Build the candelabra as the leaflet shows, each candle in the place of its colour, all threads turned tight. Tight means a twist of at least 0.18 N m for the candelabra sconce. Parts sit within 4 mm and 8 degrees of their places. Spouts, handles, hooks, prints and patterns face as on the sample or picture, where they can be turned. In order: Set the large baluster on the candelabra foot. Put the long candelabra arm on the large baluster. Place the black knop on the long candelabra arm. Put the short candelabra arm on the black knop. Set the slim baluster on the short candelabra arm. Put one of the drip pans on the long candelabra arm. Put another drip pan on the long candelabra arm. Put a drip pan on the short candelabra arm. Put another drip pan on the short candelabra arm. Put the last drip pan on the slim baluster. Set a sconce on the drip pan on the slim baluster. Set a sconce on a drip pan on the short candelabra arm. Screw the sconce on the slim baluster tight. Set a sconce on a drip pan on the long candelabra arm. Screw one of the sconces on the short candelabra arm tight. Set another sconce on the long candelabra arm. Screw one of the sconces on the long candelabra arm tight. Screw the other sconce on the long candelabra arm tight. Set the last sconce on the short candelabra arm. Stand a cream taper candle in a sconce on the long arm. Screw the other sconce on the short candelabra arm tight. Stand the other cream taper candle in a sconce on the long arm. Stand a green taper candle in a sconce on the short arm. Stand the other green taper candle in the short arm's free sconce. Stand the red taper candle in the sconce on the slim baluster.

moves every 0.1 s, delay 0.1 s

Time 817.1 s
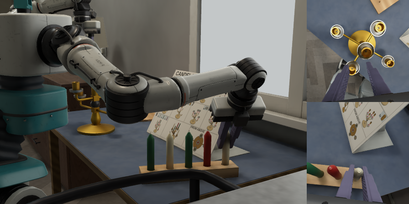C511 R548581492492583556599500514019e485534424 L432532599500600499599500488044e364479627

L516499514501493500500
L511510509501494500500
L507521505500496500500
L504524503500497499500
L501522501
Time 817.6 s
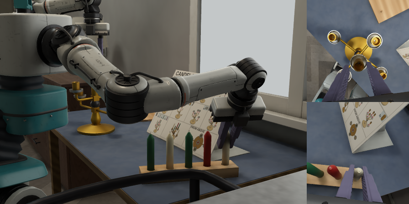C511 R548581492492583556599500514019e485534424 L437539604500600499600500498044e367482628

R500500500 L500515500500500500460e498503502
L500509500500500500460
L500504500500500500460
hold
L500500500500500500462
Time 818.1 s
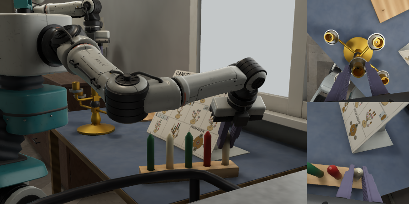C511 R548581491492583556599500514019e485533424 L438544604500600499600500498029e367483628

hold
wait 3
L499500500501505500500
L499500500501509500500
L499500500500507500500
hold
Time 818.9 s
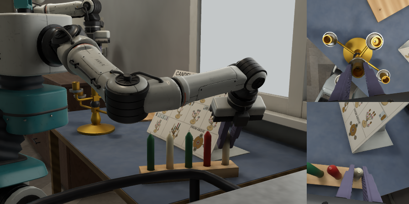C511 R548581491492583556599500514019e485533424 L438544604500600500600500490029e367484629

hold
L499500500500506500500
L499500500500510500500
hold
L499500500500502501500
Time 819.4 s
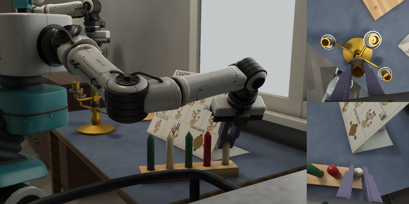C511 R548581492492583556599500514019e485533424 L438544604500600500598500481029e367484629

hold
hold
L499500499500505500500
L499500499500509500500
L499500500
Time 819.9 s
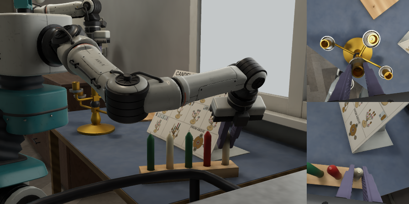C511 R548581492492583556599500514019e485533424 L438544604500600500597500474028e367485629

L499500500500502500500
hold
hold
L499500500500506501500
L499500500500511501500
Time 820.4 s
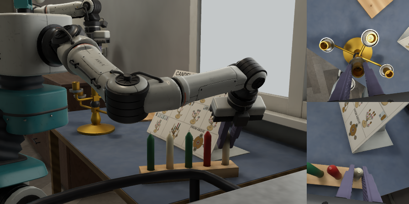C511 R548581491492583556599500514019e485533424 L438544604500600500595500470028e367485629

L499500500500509500500
hold
hold
L499500500500507500500
L499500500500511500500
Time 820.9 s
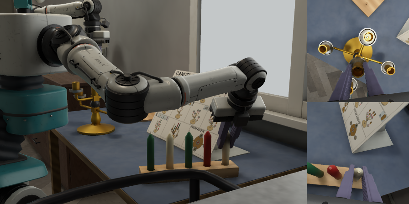C511 R548581491492583556599500514019e485533424 L438544604500600500592500460028e367486629

L499500500500508500500
hold
hold
L499500501500510500500
L499500501500518500500
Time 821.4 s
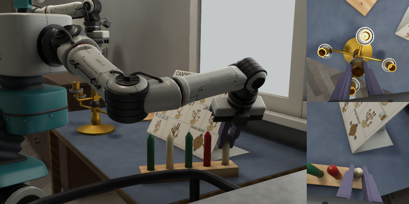C511 R548581491492583556599500514019e485533424 L438544603500600500586500449028e368486629

L499500501500520500500
L499500500500519500500
L499500500500513500500
hold
hold
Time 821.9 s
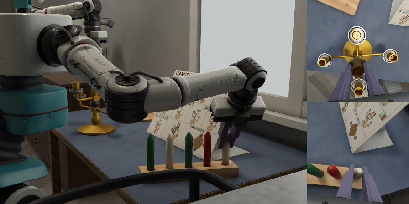C511 R548581491492583556599500514019e485533424 L438544603500600500572500430028e368488630

L499500501500502500516
hold
hold
hold
hold
hold
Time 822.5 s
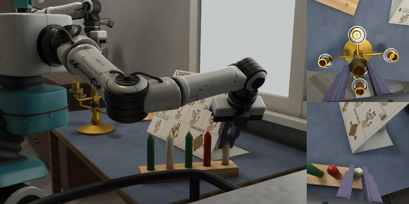C511 R548581492492583556599500514019e485533424 L437544604500600500571500429044e368488630

R500499500 L500497500
R500491500 L500487500
R500482500 L499476500e500485495
R500476500 L496474501
R500475502 L490478504
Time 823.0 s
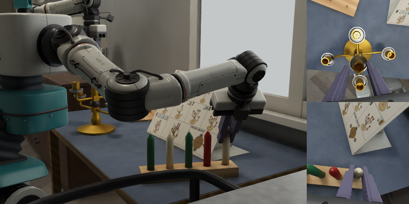C511 R548574491492583556599500514019e486532424 L436535604500600500570500429044e367483629

R501475511e509495504 L480486509
R501474521e513494507 L470493512
R494472531e513493507 L462501516
R486470538500499500500 L457507518
R479471541501498500500 L456512518
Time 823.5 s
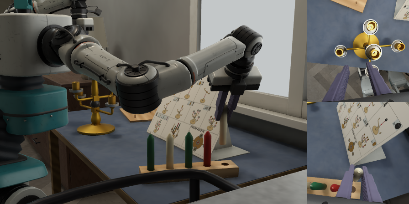C511 R545559504492583555599500515019e492528427 L419533611501600500570499429044e349485632

R474474541501498500500 L457514518500500501500
R472476541501498500500e512491508 L457516518e455513498
R470477540e515490512 L457517517
R470478540500498500500e515486511 L458518517
R468479540500498500500e517483514 L460519517
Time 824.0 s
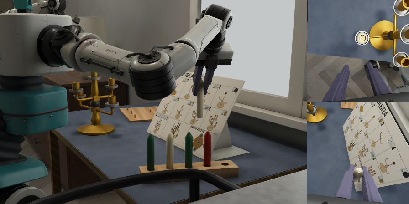C511 R530546527490583555598499518019e500521432 L395542621501600500570499429044e323494630

R467480540501498501500 L464517515
R467481539501497501500 L470515512
R466483539501497500500 L478511509
R465483539501498500500 L486507506
R465483538501498500500 L493503503
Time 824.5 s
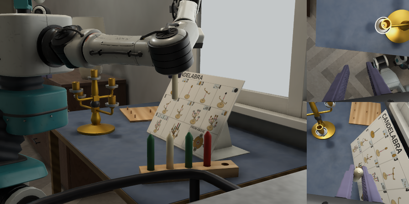C511 R511535549488583555598500522019e510508443 L380549627500600500570500429044e308501624

R465484538500497501500 L498501501
R465485539500497501500e513466532
R464485539501498500500 L500500500
R463485538501498500500
R463487538501497500500
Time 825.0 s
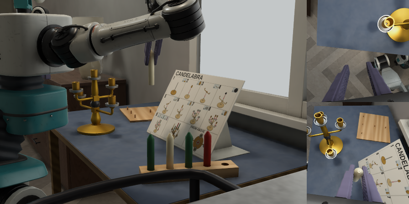C511 R490527570485583554596500527019e516490463 L380549627500600500570500429044e307501624

R463487538501497500500
R462488538501498500500e496470543
R462489538501498500500e492471544
R462490537501497501500e490475545
R461491537501497501500e487478545
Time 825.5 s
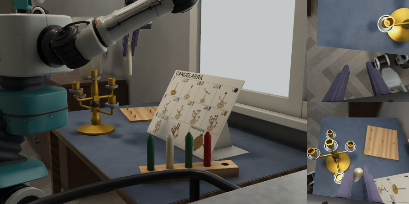C511 R469521591482583553595500531019e513474489 L380549627500600500570500429044e307501624

R460493537501498500500e483480545
R460494537501498500500e480483545
R460495537501498500500e477486544
R459498536501498500500e475489543
R458500535501498500500e473492542
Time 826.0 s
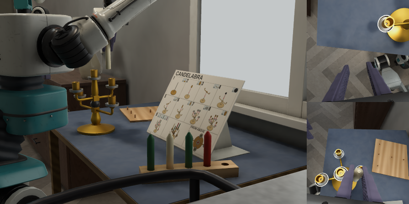C511 R446518612480583552594500535019e501464514 L380549627500600500570500429044e308501624

R458504534e471495540
R459508533501498501500e470499538
R460514530
R462521526501499500500
R468528518
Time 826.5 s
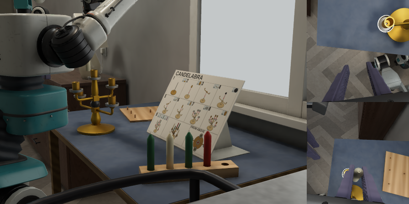C511 R423525629479583552592500538019e484464535 L380549627500600500570500429044e308501624

R477530509501499500500
R487526503
R494520499
R498511499
hold
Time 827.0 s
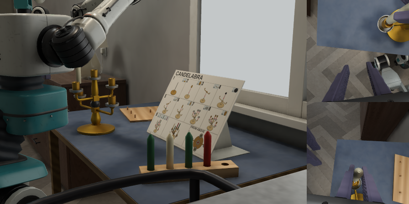C511 R415537631478582552592500539019e479467541 L380549627500600500570500429044e307501624

hold
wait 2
R501501498
R502503497
R502504498
R502504498
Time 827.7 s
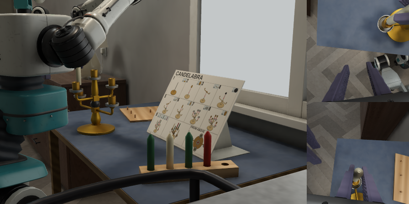C511 R416538630478582552592500539019e480467540 L380549627500600500570500429044e307501624

R501505498
R501505498
R501505499
R501505500
R500505500
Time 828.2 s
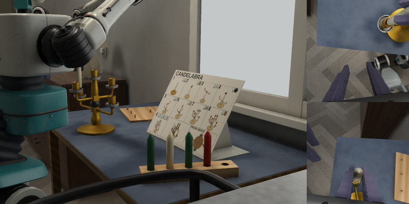C511 R416541630478582552592500539019e481468541 L380549627500600500570500429044e307501624

R499505500
R500505500
R500505499
R500506499
R500507500499500500500
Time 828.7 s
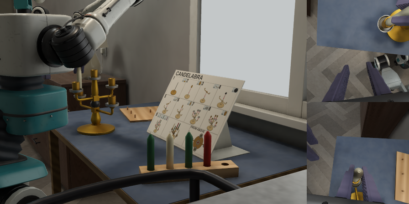C511 R416543629478582553592500539019e481468541 L380549627500600500570500429044e307501624

R500508500
R500509500
R500510499
R500510500
R500510500
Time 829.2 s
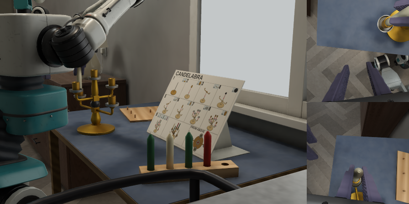C511 R416545630478582553592500539019e481469542 L380549627500600500570500429044e307501624

R500509500
R500509499
R500510499
R500510500
R500512500
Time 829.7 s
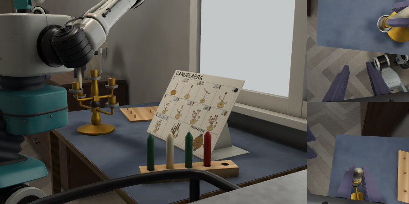C511 R416547630478582553592500539019e480470542 L380549627500600500570500429044e307501624

hold
hold
R500501501500500500500
hold
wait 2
R500500500500500500500
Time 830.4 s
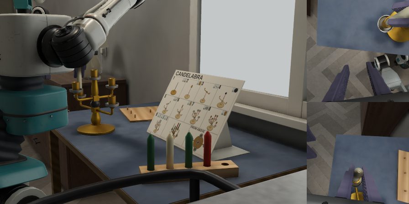C511 R416547630478582552592500539019e480470542 L380549627500600500570500429044e307501624

hold
hold
hold
R500500500500500500518
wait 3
R500499499
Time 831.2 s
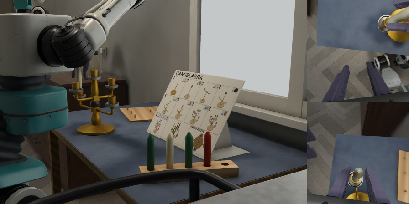C511 R416547630478582552592500539037e481470542 L380549627500600500570500429044e307501624

R502496495
R504490490
R506479486
R507469484
R507470483
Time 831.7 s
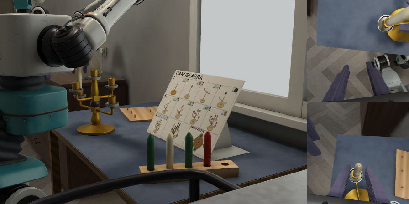C511 R419538624478582553592500539037e484465536 L380549627500600500570500429044e307501624

R508475481499500500500
R513484473499499499500
R519492464498498499500
R524497457498496499500
R526500453497495499500e530504459
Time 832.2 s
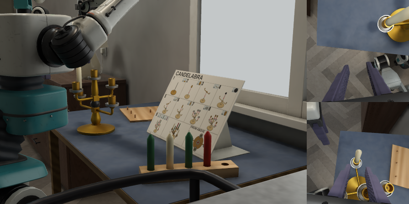C511 R428530607477583551591499542037e496462520 L380549627500600500570500429044e307501624

R527501452496494499500e529509458
R528502453496493498500e528514458
R528504453496492498500e526517457
R528505452495492498500e523520456
R529505452495491498500e520523455
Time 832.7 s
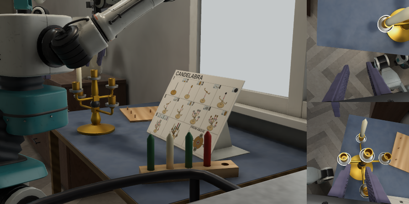C511 R443531580474587542585500553037e511470496 L380549627500600500570500429044e307502624

R529506452495491497500e516524455
R529507452495491497500e511525456
R529507453495491497500e507527456
R529507453495490496500e504528457
R529508452495490496500e500528457
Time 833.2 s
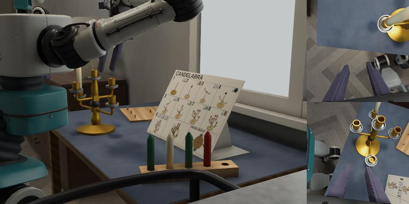C511 R459535554472591531574500567037e516485470 L380549627500600500570500429044e307502624

R530509452495491496500
R530509453495491496500
R530509454496490496500
R530510453496490496500
R531511453496491496500
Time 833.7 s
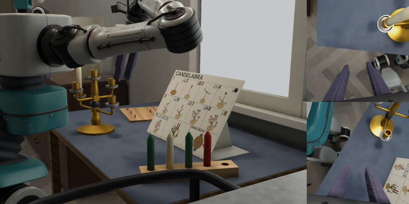C511 R475539528474594521561499580037e511504447 L380549627500600500570500429044e307501624

R531511453496491496500
R530512454496491496500e480532475
R529513456496492496500
R526512462497494496500
R522511468497495497500e480511481
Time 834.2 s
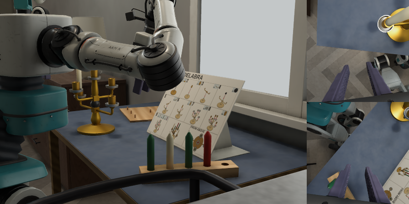C511 R491546505477596513548499588037e500521433 L380549627500600500570500429044e307502624

R521511470498495497500e477501479
R524515465498495497500e471497476
R527519460498495497500e468497477
R524523464498495497500e469495479
R519525471e473492484
